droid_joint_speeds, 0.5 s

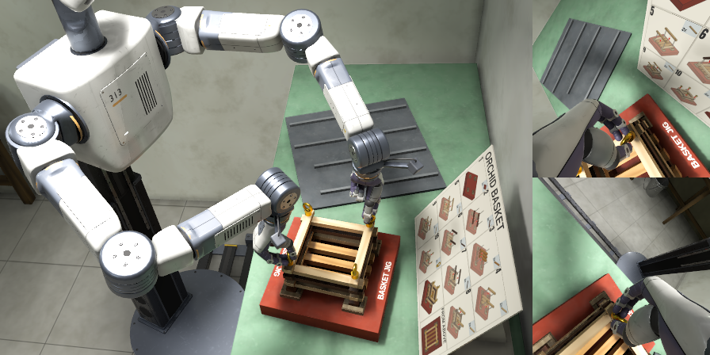R joints 73 23 -87 90 -98 91 37, 519 -53 178, 38 28 -88, -78 -41 -47, 8, tips 15 35 124, 23 58 125, 7 59 125, -10 41 58, -21 40 53. L joints 91 18 -116 62 -79 78 -38, 637 134 177, 3 -47 -88, 20 -86 46, 10, tips 15 -34 124, 23 -60 125, 6 -58 124, -9 -41 58, -21 -40 53. Torso joints 840. Base. Camera 968 -679 1198, -43 57 -70, 86 49 -12

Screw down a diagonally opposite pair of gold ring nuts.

[-0.12, -0.01, 0.16, 0.03, -0.12, -0.19, 1.80, 0.93, -0.001, -0.003, 0.001, 0.000, 0.000, 0.000, 0.000, 0.000, 0.000, 0.000, 0.000, 0.005, -0.001, 0.000, 0.004, 0.01, 0.01, -0.01, -0.01, -0.20, -0.24, -1.77, 0.89, 0.000, 0.007, -0.001, 0.003, -0.003, 0.001, 0.000, -0.003, 0.002, 0.000, -0.002, 0.007, -0.001, -0.001, 0.004, -0.001, 0.000, 0.000, 0.000]
